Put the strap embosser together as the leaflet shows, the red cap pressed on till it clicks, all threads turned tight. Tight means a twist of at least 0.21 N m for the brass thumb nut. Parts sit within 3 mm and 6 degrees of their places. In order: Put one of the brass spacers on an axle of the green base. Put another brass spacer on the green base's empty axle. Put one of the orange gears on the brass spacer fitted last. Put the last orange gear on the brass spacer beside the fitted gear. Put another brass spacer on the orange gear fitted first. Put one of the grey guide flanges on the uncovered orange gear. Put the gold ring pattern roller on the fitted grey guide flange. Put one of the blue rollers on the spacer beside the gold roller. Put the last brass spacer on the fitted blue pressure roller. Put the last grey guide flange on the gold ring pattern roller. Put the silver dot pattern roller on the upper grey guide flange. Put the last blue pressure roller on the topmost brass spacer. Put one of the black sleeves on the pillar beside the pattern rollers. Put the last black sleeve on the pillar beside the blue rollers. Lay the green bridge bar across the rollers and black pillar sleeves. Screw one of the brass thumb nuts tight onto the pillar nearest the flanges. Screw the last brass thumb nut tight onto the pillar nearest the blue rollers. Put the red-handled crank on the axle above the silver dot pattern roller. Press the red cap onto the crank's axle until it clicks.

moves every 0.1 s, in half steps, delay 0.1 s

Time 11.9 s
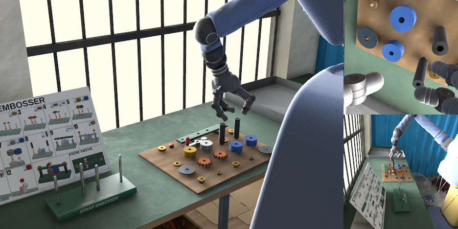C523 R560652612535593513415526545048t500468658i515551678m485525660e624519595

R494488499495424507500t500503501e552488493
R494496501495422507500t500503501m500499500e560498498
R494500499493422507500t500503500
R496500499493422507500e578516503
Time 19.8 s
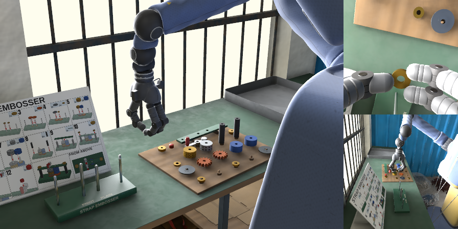C523 R470649554501600500570500429013t500480658i515516660m485515660e571533590

R398500414500512502500e396514449
R395502413500512502500e395518443
R398500416500512502500e401494424
R400500416500512502500e404486413
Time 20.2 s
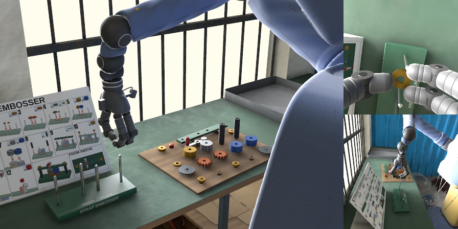C523 R448650536501600500564500423013t500480658i515516660m485515660e548533576

R403498420500512502500e411500420
R415500430500510502500e424516436
R436502448500508502500e443518453
R464500468
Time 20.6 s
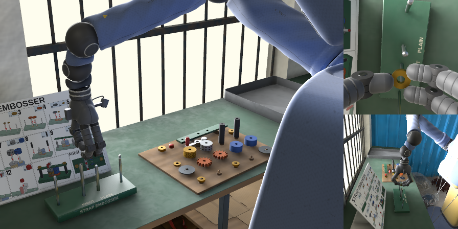C523 R432651523501600500558500419013t500480658i515516660m485515660e532534561

R485496484500502502500
hold
hold
R502498500500500502500
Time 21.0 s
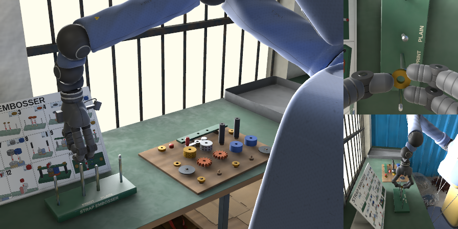C523 R431650522500600500558500418013t500480658i515516660m485515660e530534559

hold
hold
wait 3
R501498496
hold
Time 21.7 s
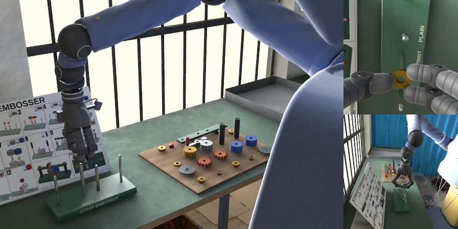C523 R432650522500600500558500418013t500480658i515516660m485515660e531534560

hold
hold
R501514496
R503528491
R503532491
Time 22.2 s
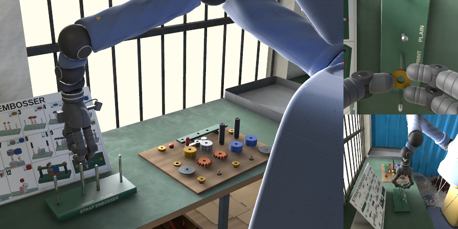C523 R432653522500600500558500418013t500480658i515516660m485515660e530536560

R501528496
R502532498
R502542498
R501562496
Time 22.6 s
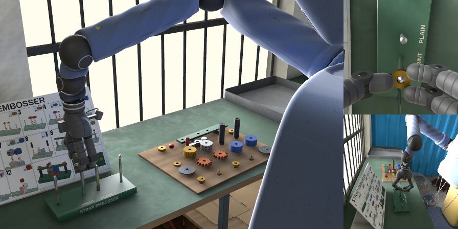C523 R432660521500600500558500418013t500480658i515516660m485515660e528541562

R501574496
R502574498e483546505
R502562498
R501544496
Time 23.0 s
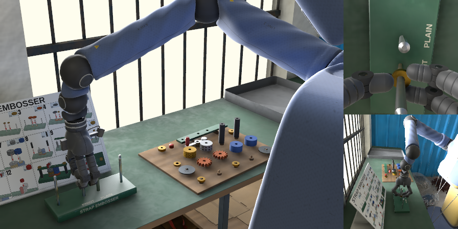C523 R432675521500600500558500418013t500480658i515516660m485515660e525550563

R502528498
R500512498
hold
hold
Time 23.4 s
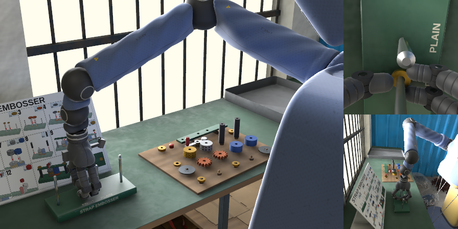C523 R432681521500600500558500418013t500480658i515516660m485515659e524553563

hold
Rt500501500i500498499m500499500
R502494498t500499500i500499500m500499500
R502480498t500498500i500502500m500502500
R500458498t500497500i500504500m500503500
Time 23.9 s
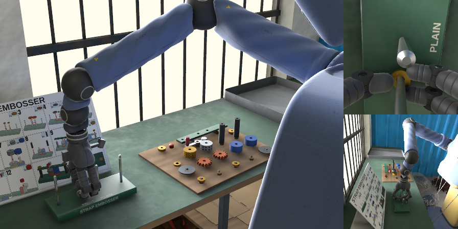C523 R432679521500600500558500418014t500479658i515516660m485515660e524552564

R500426498t500493500i500509500m500510500
R502400500500502500500t500495500e521442490
R513386506500510498500t500497500e530438497
R528392520500522498500e541446511
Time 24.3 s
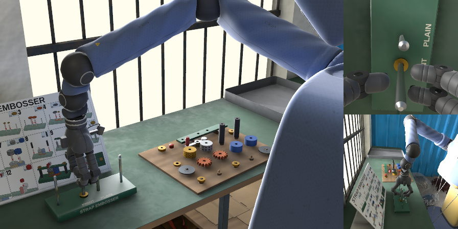C523 R432663521499600500557501418027t500473658i515524660m485523660e530540563

R556438541500546498500e557478547
R582484561500566500500e574488566
R598510572500578498500e584494573
R600510572500580498500e586504574
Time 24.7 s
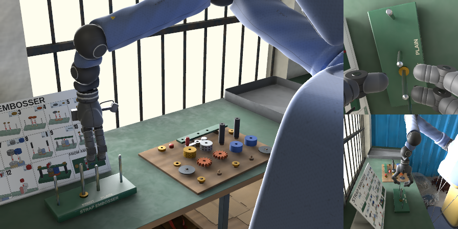C523 R448653533499600500516501401029t500473658i515525660m485524660e545535575

R599512568500580498500e587522578
R597514568500578498500e590520572
R597512568500578498500e591498553
R597510568500578498500e594496549
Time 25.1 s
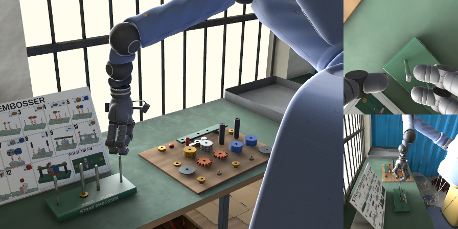C523 R469656549499600500458500409029t500473658i515525660m485524660e565537589

R597510566500578498500e597514554
R597512568500578498500e597530556
R596516571500578498500e601534553
R593524567502576498500e593538547
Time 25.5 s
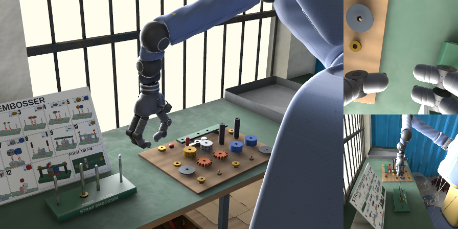C523 R487659562499600500420499441029t500473658i515525660m485524660e587541601

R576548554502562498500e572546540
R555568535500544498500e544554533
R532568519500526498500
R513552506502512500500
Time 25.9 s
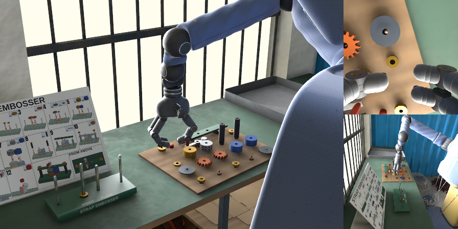C523 R502672573500600499402500479029t500473658i515525660m485524660e598551608

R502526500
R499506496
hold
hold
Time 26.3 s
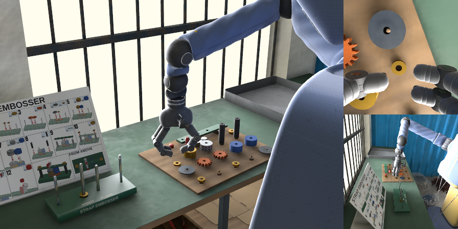C523 R503676573500600500402500481029t500473658i515525660m485524660e598553609

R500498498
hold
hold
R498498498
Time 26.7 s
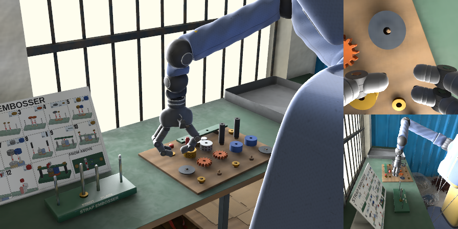C523 R503676573500600500402500481029t500473658i515525660m485524660e598553609

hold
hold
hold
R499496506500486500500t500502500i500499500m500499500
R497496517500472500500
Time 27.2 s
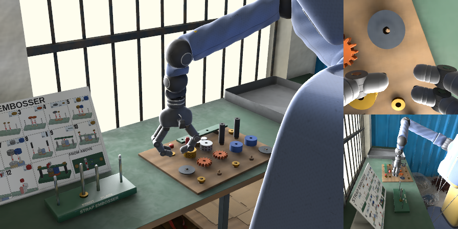C523 R502676574500600500403500477028t500474658i515525660m485524660e598553609

R493498528500458500500e502492498
R490498536500446500500e499490496
R491496540500438500500e501490496
R491496544500436500500e504492497
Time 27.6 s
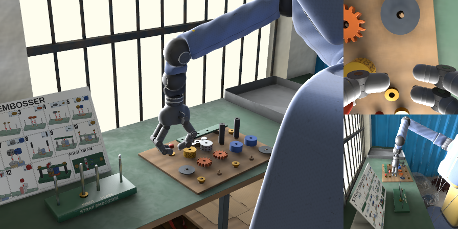C523 R501676580500600500415500448026t500475658i515524660m485524660e598551608

R491498542500440500500e502492498
R492498536500444500500
R495496527502458500500
R495496517502472502500
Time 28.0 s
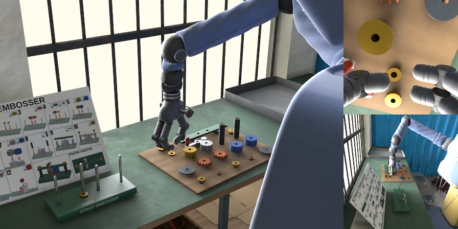C523 R499676589500600499444500417026t500475658i515524660m485524660e598549607

R497496507502486502500
hold
hold
R500498498500500500500
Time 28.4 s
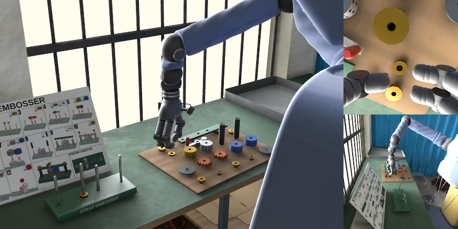C523 R499676591500600500452500412026t500475658i515524660m485524660e598548607

hold
hold
R500514498
R500534498
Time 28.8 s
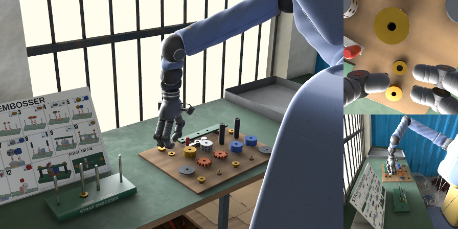C523 R499677591500600500452500412026t500475658i515524660m485524660e598549607

R500546498
R500544498e487526506
R499534496
R499522496
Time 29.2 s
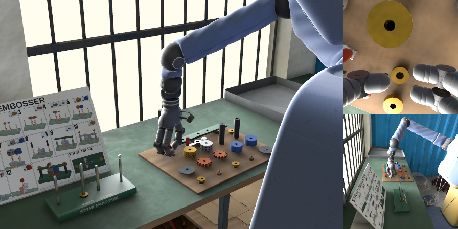C523 R499686591500600500452500412026t500475658i515524660m485524660e595554608

R501512496
Rm500500501
hold
Rt500500501i500500501
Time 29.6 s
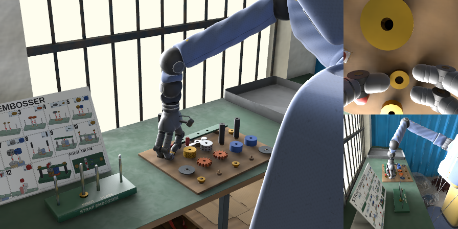C523 R498687591500600500452500412026t500475658i515524659m485523659e595555609

Rt500503501i500497501m500497501
R502502498t500504501i500496501m500496501
R502500498i500496501m500496501
Rt500503500i500495500m500495500
Rt500503500i500495500m500495500
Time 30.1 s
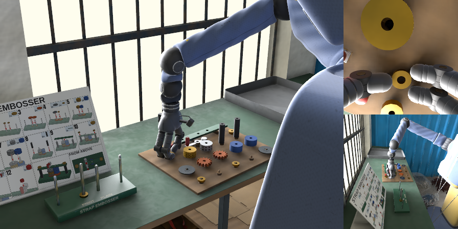C523 R498687591500600500452500412018t500479658i515519660m485519660e595555609

Rt500503500i500495500m500495500
Rt500498500i500500501m500495500
Rt500500499i500499500m500500499
Rt500502499i500498499m500499499
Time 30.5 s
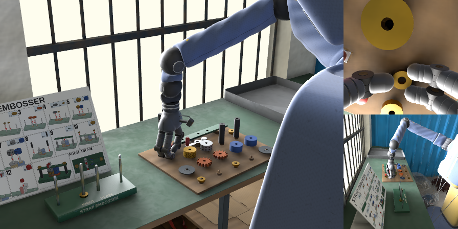C523 R498687591500600500452500412014t500479658i515517660m485515660e595555609

Rt500503499
Rt500503499m500499500
Ri500497499m500498500
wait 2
R502498498
R502494498
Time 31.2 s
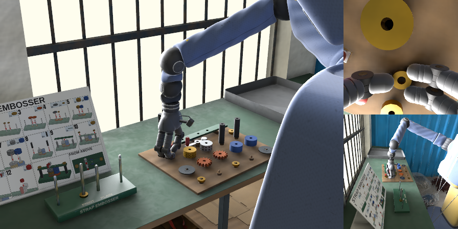C523 R498687591500600500452500412014t500480658i515517660m485516660e595555609

R502488498
R501482496
R499474496
R497456494500498500500
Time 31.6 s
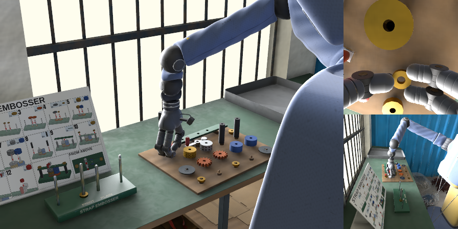C523 R499683591500600500452500412013t500480658i515516660m485516660e596553608

R490438488500494500500e500466488
R472422468500486500500e480454477
R454418447500476498500e458450469
R435434428500464498500e435458465
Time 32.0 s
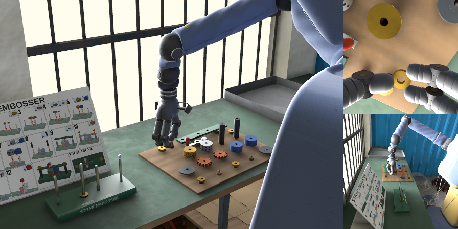C523 R494670585500600500461500408013t500480658i515516660m485516660e593544604

R422454416500458500500e420468461
R419468411500456500500e411476457
R421470410500456500500e412478452
R419468411500454500500e414478450
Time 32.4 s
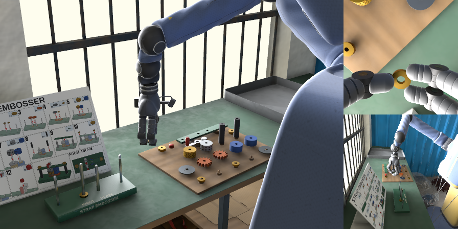C523 R477662567500600500492500400013t500480658i515516660m485516660e575536594

R419468409500454500500e415478446
R419470409500456500500e417480441
R419470409498456500500e418482439
R419468409498454502500e422482435
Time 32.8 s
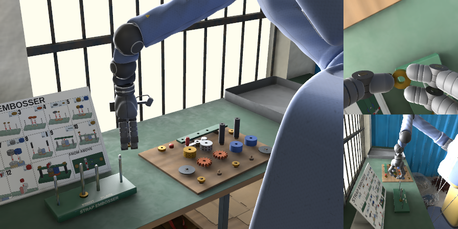C523 R458655546501600500529500404013t500480658i515516660m485516660e557531581

R421472410500456502500e425484432
R426486415500458502500t500502500m500497498e426494434
R434502426500464502500e431504443
R459524452500478500500e452518468
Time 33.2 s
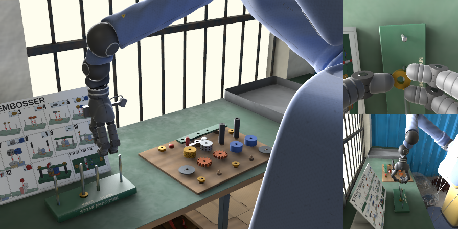C523 R443654530501600501555500417013t500480659i515516660m485515660e541528566

R484534476498490500500e472526491
R497524494
hold
R502498498500500502500
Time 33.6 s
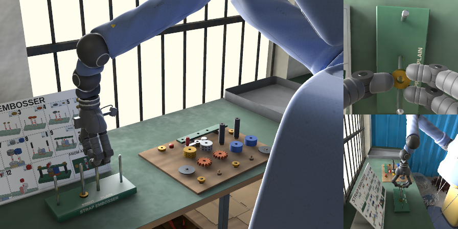C523 R442658528500600500557499418013t500480659i515516660m485515660e537531565

hold
R500500498
R502510498
R501522496
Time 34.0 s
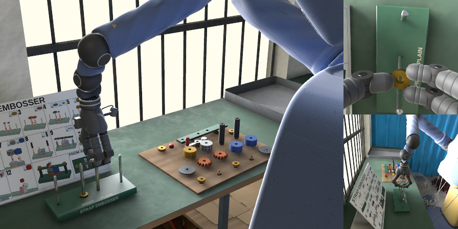C523 R442660528500600500557500418013t500480659i515516660m485515660e538532565

R501530496
R499536496
R499550496
R499566496
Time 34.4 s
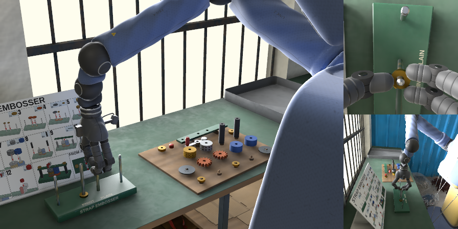C523 R442669528500600500557500418013t500480659i515515660m485515660e535537567

R501572496e477546506
R501566496
R501548496
R500530498
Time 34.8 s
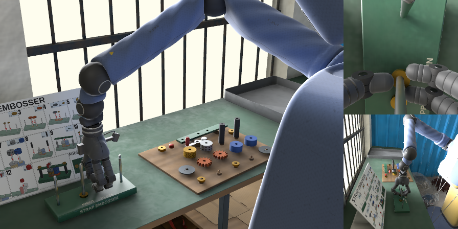C523 R442682528500600500557500418013t500480659i515515660m485515659e531545568

R502512498
hold
hold
R502502498t500502499i500499500m500499500
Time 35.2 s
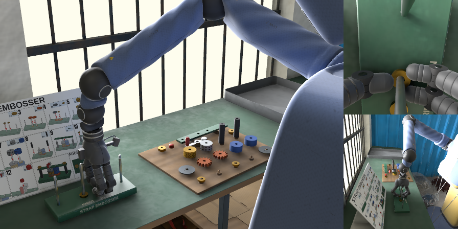C523 R442683528500600500557500418013t500480658i515516660m485515660e531547568

R502500498t500501500
R502488498t500499500i500501500m500501500
R501472496t500497501i500502500m500502500
R500462498t500496500i500504500m500504500
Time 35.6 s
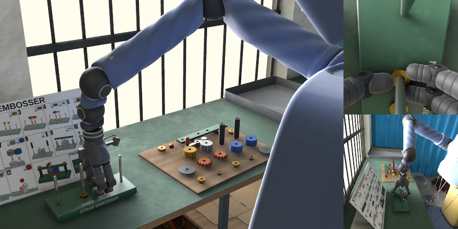C523 R442680528500600500557500418016t500478659i515517660m485516660e532545568

R500462498i500506500m500507500
R500476498
hold
hold
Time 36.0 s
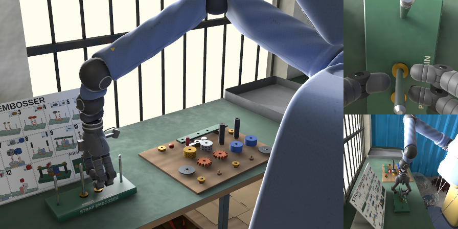C523 R442676528500600500557500418023t500476658i515522660m485522660e533543568

R499498496
hold
hold
hold
R502498498
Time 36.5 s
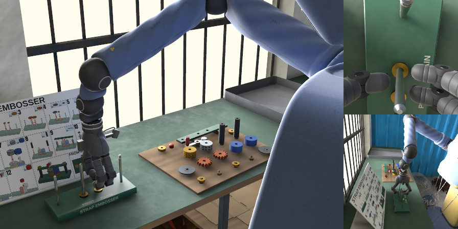C523 R442676528500600500557500418024t500476658i515522660m485522660e533543568

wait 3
Rt500498503i500503503m500503503
Rt500488511i500517513m500517513
Rt500460521i500542520m500541520
Rt500443516i500555515m500555515
Rt500452507i500549505m500549505
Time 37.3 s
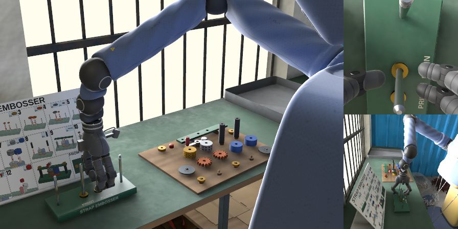C523 R442676528500600500557500418077t500451677i515550678m485550678e533542568

hold
Rt500486496i500513497m500513497
Rt500493498
Rt500495498
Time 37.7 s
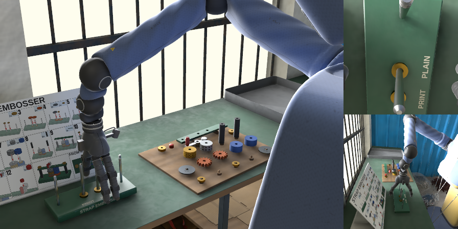C523 R442676528500600500557500418152t500411677i515589679m485589678e533542568

Rm500501500
R511496502500496500500t500509500i500492500m500491500
R531496513500490500500t500513500i500488500m500487500
R547496522500486500500t500512500i500488500m500488500e534484522
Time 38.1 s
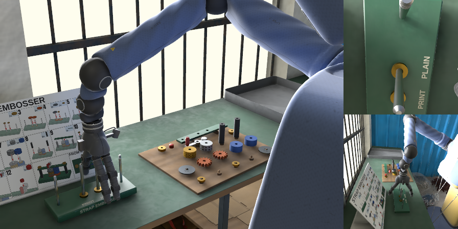C523 R444676529500600500559500419149t500413677i515585678m485585678e535542570

R553496525500484500500t500509500i500489500m500489500
R555494525500482500500t500507500i500489500m500488500
R555494527500482500500t500506500i500489500m500488500
R555496525500482500500t500506500i500489500m500489500
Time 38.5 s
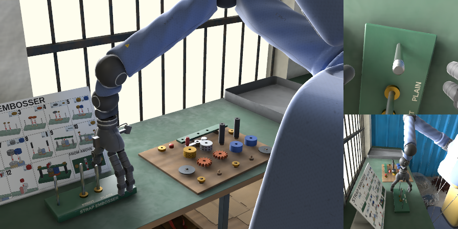C523 R455675534499600500568500427122t500426677i515570678m485569678e545537576

R553498525500482498500t500506500i500489500m500488500
R553496525500484498500t500507500i500489500m500488500e538486522
R553496525500484498500t500508500i500489500m500488500
R555494525500482500500t500509500i500488500m500488500
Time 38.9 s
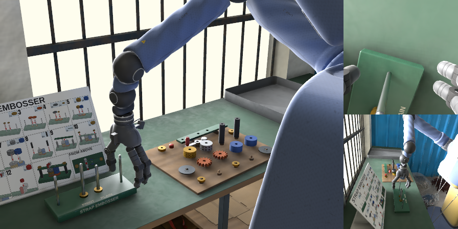C523 R466675540500600500577500436100t500433677i515557678m485555678e554534581

R555496525500482500500t500509500i500488500m500488500
R553496525500482500500t500509500i500488500m500488500
R553496525500484498500t500509500i500495500m500495500e544488519
R553496525502484498500t500509500i500495500m500495500
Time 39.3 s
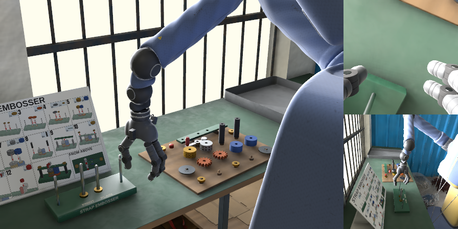C523 R479674547499600500586500448074t500446677i515543678m485541678e565531586

R555496525502482500500t500511500i500496500m500498500
R555496525500482500500t500511500
R553496527500484498500t500502499m500497499
R553494527500484498500t500503499i500495499m500495499e547490516
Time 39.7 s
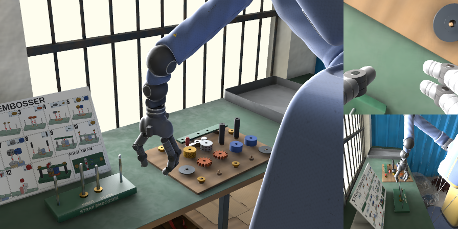C523 R490674552499600500591501458060t500457677i515539678m485539678e576529590

R553496525500482500500i500499500m500499500e549488514
R553496523500482500500t500506499i500497499m500498500e555508527
R553496523500482500500t500503500i500502500m500502500e564532540
R553496527500484498500m500502500e563526536
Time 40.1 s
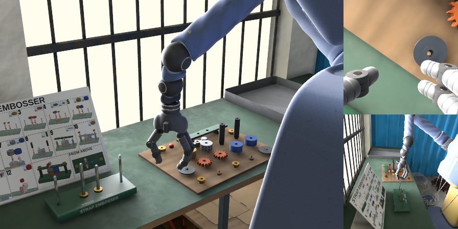C523 R502674559499600500596501472054t500460676i515537678m485536678e588530595

R555496527500484498500
R553494523502482500500e559514524
R553496523502482500500e567534533
R553496525500482498500e566530529
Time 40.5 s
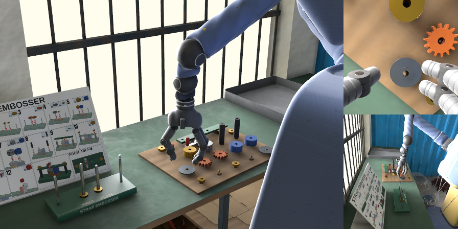C523 R514673565499600500599501485056t500460676i515538678m485538678e602533601

R553498527500484498500
R551494524502484500500e562514516
R548496520502486500500e563532522
R533496515500490498500e546536520
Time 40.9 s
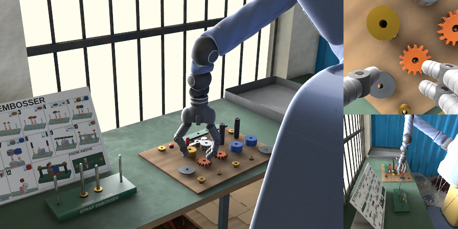C523 R525673571499600500600501497056t500460676i515538678m485538678e616538605

R515498505
hold
hold
R499520496
